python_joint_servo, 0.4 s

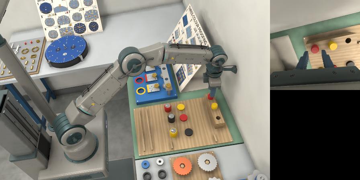R joints -25 55 -26 58 22 72 10, 708 155 99, 0 0 -100, -13 -99 0, 37. Torso joints 462. Base. Camera 400 -576 1037, -4 66 -75, 99 -10 -14
arm.servo_j([-0.444, 0.956, -0.457, 1.005, 0.388, 1.258, 0.177])
arm.gripper.move(0.037)
torso.move(0.462)
base.move(0.000, 0.000, 0.000)

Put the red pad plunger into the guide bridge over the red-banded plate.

arm.servo_j([-0.443, 0.982, -0.445, 1.036, 0.393, 1.201, 0.169])
